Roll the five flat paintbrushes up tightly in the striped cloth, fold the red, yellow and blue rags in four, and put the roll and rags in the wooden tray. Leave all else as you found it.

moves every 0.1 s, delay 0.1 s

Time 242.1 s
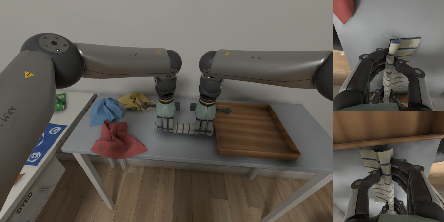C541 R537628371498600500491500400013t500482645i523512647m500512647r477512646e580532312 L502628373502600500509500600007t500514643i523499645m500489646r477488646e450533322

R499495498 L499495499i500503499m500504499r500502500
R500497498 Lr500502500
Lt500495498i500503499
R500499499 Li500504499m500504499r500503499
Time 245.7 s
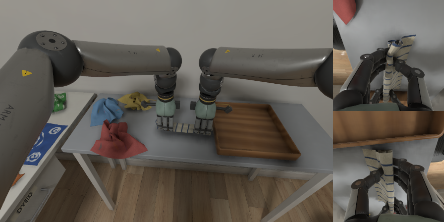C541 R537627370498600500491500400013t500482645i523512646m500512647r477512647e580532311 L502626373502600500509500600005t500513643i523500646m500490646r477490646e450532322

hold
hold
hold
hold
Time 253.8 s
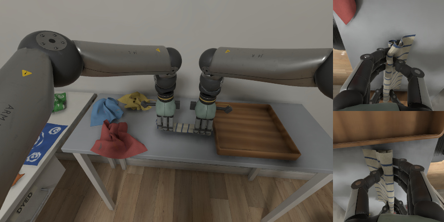C541 R537627370498600500491500400013t500482645i523512646m500512647r477512647e580532311 L502626373502600500509500600005t500513643i523500646m500491646r477490646e450532322

hold
hold
hold
hold
hold
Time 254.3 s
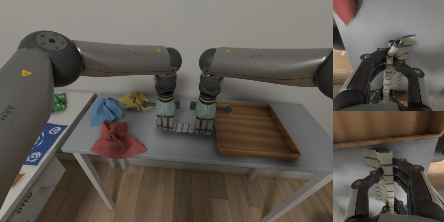C541 R537627370498600500491500400013t500482645i523512646m500512647r477512647e580532311 L502626373502600500509500600005t500513643i523500646m500491646r477490646e450532322

hold
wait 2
R500497499 L499498499
R499495498 L499496499
R499492498 L499493498
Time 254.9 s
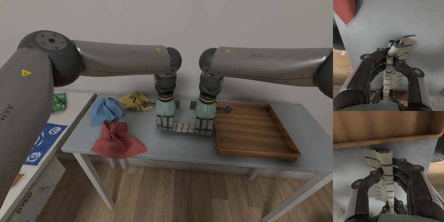C541 R537626370498600500491500400013t500482645i523512646m500512647r477512647e580531311 L502626373502600500509500600005t500513643i523500646m500491646r477490646e450531322

R499490498 L499490498
R499487498 L499488498
R499486498 L499486498
R499485498 L499485498
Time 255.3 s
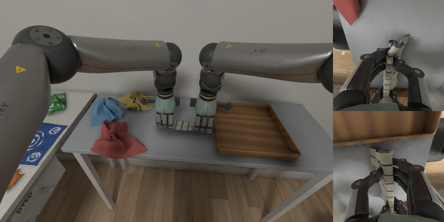C541 R537622370498600500491500400013t500482645i523512646m500512647r477512647e580529311 L502622373502600500509500600005t500513643i523500646m500491646r477490646e449529321

R499486498 L499486498500500501500
R498486498 L499487499
R499488498 L499490499
R499492499 L499493498
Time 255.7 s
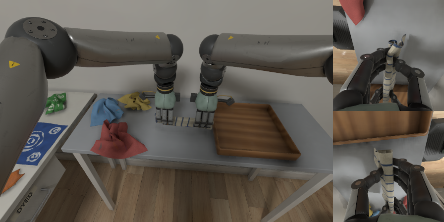C541 R536617370498600500491500400013t500482645i523512646m500512647r477512647e580526310 L502616373502600500509500600005t500513643i523500646m500491646r477489646e449526320

R499495499e495497500 L500495498
R499497499500499500500e495497500 L500497499
Re496499500
hold
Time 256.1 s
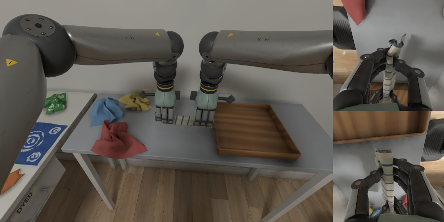C541 R536615370498600500492500400013t500482645i523512646m500512647r477512647e579524309 L502615373502600500509500600005t500513643i523500646m500490646r477490646e449525320

hold
hold
hold
hold
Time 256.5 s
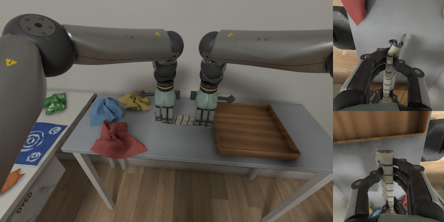C541 R536615370498600500492500400013t500482645i523512646m500512647r477512647e579524309 L502614373502600500509500600005t500513643i523500646m500491646r477490646e449525320

hold
hold
hold
hold
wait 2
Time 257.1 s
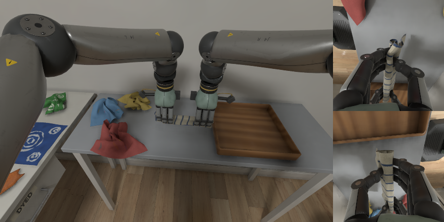C541 R536615370498600500492500400013t500482645i523512646m500512647r477512647e579524309 L502614373502600500509500600005t500513643i523500646m500491646r477490646e449525320

hold
hold
hold
hold
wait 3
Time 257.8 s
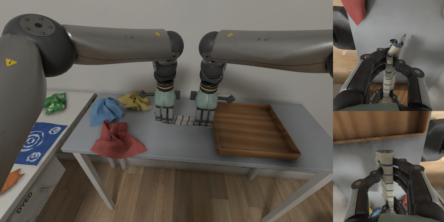C541 R536615370498600500492500400013t500482645i523512646m500512647r477512647e579524309 L502614373502600500509500600005t500513643i523500646m500491646r477490646e449525320

hold
hold
hold
hold
hold
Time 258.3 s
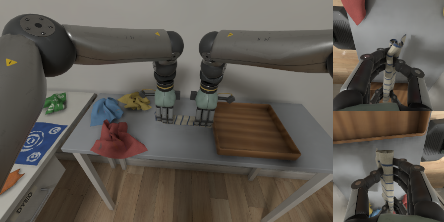C541 R536615370498600500492500400013t500482645i523512646m500512647r477512647e579524309 L502614373502600500509500600005t500513643i523500646m500491646r477490646e449525320

hold
hold
hold
hold
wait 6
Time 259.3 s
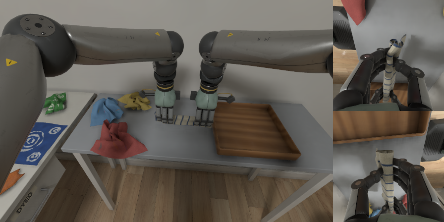C541 R536615370498600500492500400013t500482645i523512646m500512647r477512647e579524309 L502614373502600500509500600005t500513643i523500646m500491646r477490646e449525320

hold
hold
hold
hold
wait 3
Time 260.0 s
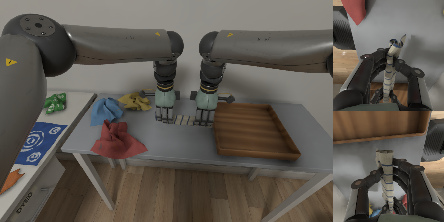C541 R536615370498600500492500400013t500482645i523512646m500512647r477512647e579524309 L502614373502600500509500600005t500513643i523500646m500491646r477490646e449525320

hold
R500499498
R500499497 L499499497500499500500
R499498495 L499499495
R499498491 L499499491
R499499487 L499499487
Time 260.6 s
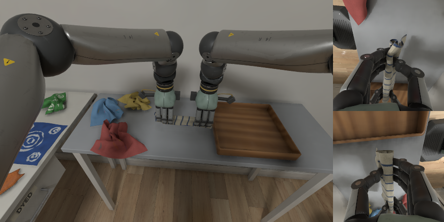C541 R536615369498600500492500400013t500482645i523512646m500512647r477512647e580524309 L501614371502600500508500600005t500513643i523500646m500491646r477489646e449525320

R498499483 L498499483
R498499480 L498500480
R498499477 L497500477
R497499475 L497499475e488495498
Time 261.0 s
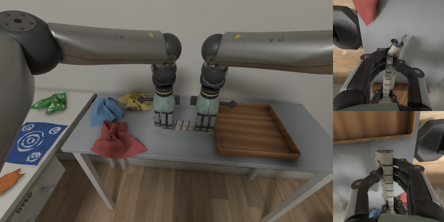C541 R536615361498600500492500400013t500482645i523512646m500512647r477512647e585523307 L501614364502600500508500600005t500513643i523500646m500491646r477489646e444524320

R497498475 L497499475e490491496
R498499475e510494494 L497499475e492489495
R498499474e508490492 L498500474e492492496
R497499474e508491493 L497500474
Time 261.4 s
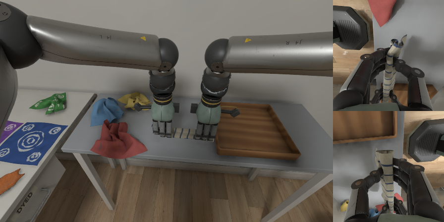C541 R535615351498600500492500400013t500482645i523512646m500512647r477512647e591521305 L500614354502600500508500600005t500513643i523500646m500491646r477489646e438520318

R497499475e508497495 L497499475
R497499475e509498495 L497500475
R498500475 L498500475
R498500475 L498500475
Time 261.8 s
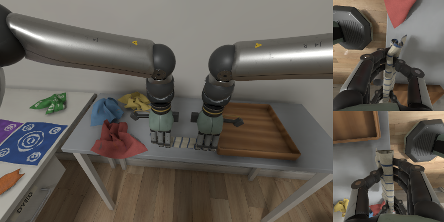C541 R534615340498600500492500400013t500482645i523512646m500512647r477512647e595518302 L499615343502600500508500600005t500513643i523500646m500491646r477489646e433519317

R497501475 L497502475
R497503475 L497504475
R498507477 L498508477
R498512480 L498512480
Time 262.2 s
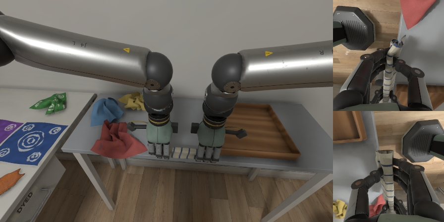C541 R533616330498600500492500400013t500482645i523512646m500512647r477512647e598518300 L498616333502600500508500600005t500513643i523500646m500491646r477489646e430519316

R498517489 L499517489
R499519498 L500519498
R500516509 L501516509
R502510517 L502509518
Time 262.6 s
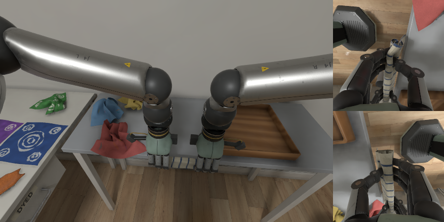C541 R533624327498600499492499400013t500482645i523512646m500512647r477512647e599522302 L498624330501600500508500600005t500513643i523500646m500491646r477489646e429523318

R502504521501500500500 L502504522e507502502
R502500523 L502501523
R502499522e492500504 L502499523
R502499522e491499504 L502499523
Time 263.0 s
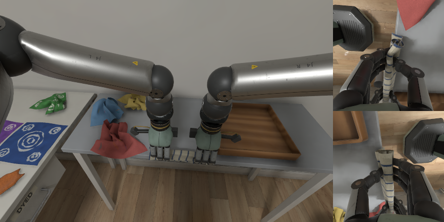C541 R534626337498600500492500400013t500482645i523512646m500512647r477512647e596525304 L499626340502600500508500600005t500513643i523500646m500491646r477489646e432524319

R502499523 L502499523
R502500524 L502500523
R502500523 L502500523
R502500523e491509507 L502500524
